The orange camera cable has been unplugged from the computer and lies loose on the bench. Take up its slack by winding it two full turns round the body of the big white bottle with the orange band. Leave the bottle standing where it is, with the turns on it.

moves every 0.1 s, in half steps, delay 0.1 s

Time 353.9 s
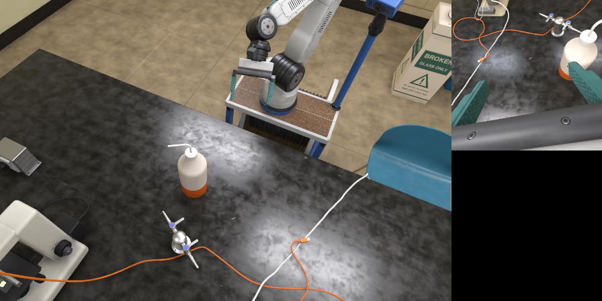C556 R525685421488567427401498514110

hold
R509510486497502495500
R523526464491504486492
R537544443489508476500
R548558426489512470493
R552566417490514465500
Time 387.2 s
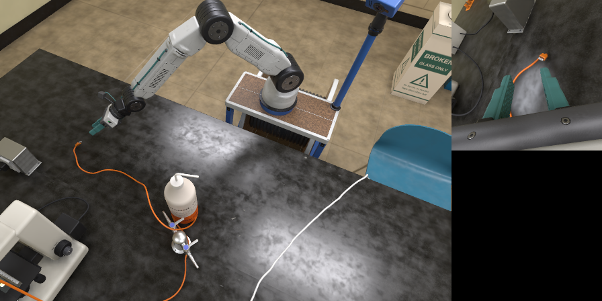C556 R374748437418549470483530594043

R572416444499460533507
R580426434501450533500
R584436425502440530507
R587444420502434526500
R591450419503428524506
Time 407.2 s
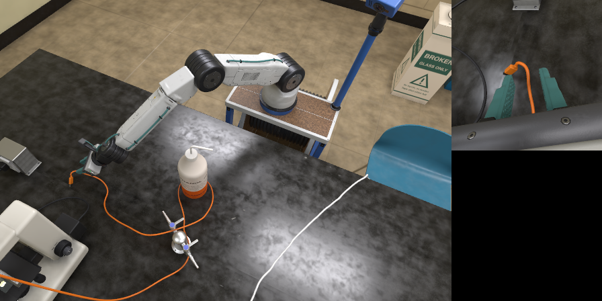C556 R361771403423564505507500600035

R485534499502504500500
R487532499500504500500
R492522500
R496510501500502500500
hold
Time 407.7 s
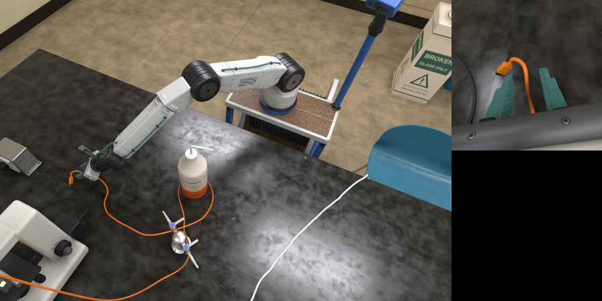C556 R358779403424564508511500599035

R500500500
R500500500500500500465
hold
hold
hold
hold
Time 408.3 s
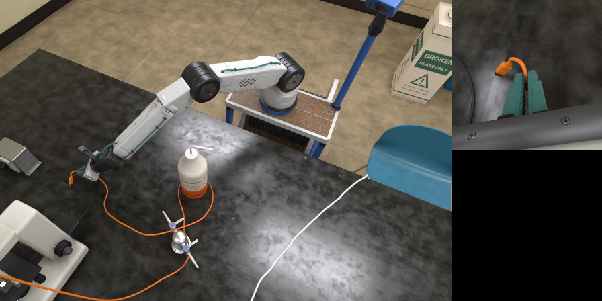C556 R358779403424564509511500599005

hold
hold
hold
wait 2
R501462496496498499500
R504420491492494500500
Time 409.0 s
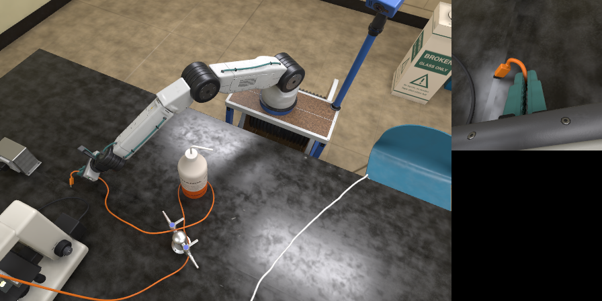C556 R358778403424565508511500599005

R508390488489492498500
R507382486487492497500
R509372484485490497500
R514374481485488497500
R518372480484486499500
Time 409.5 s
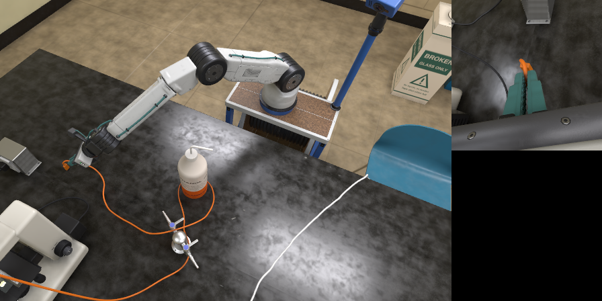C556 R360746399425566494503512599005

R520374479484486501500
R526376476486486501500
R531376475488484501500
R537378474488484501500
R541380473488484501500
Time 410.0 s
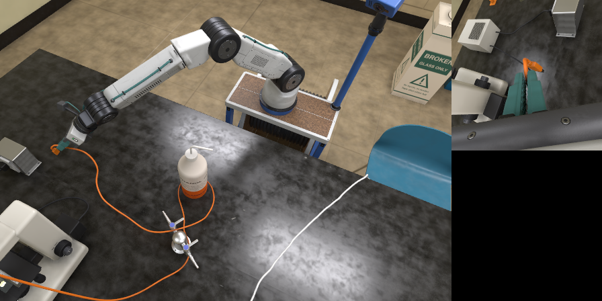C556 R367711393427563475489525596005

R547382469488484501500
R549382469490486500500
R552386468492486502500
R556390467494486501500
R560390467495490503500
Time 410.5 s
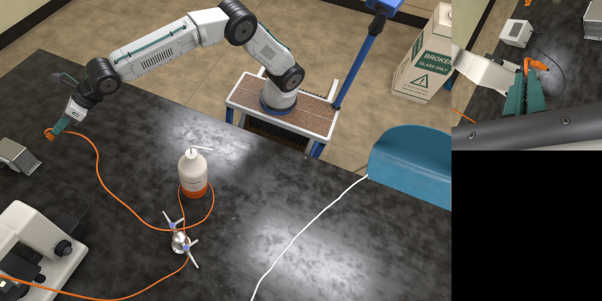C556 R381679384431560459475534591005

R562392464497492505500
R566392463497490505500
R566396465495490505500
R568394465493490508500
R566400463495490507500
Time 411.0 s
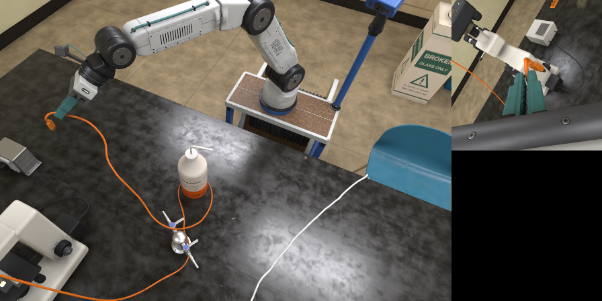C556 R399649374432554450466536587005

R557418469495492505500
R542440477497494505500
R522468489
hold
R500498500498500500500
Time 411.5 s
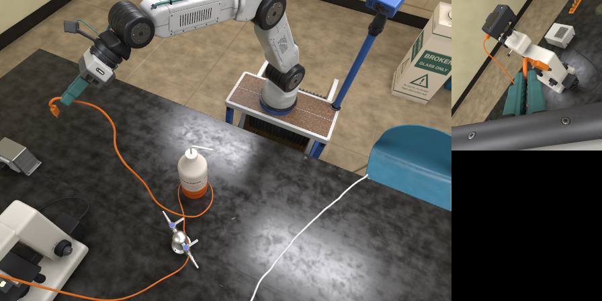C556 R410632368433550446459537584005

hold
R500500500
hold
hold
hold
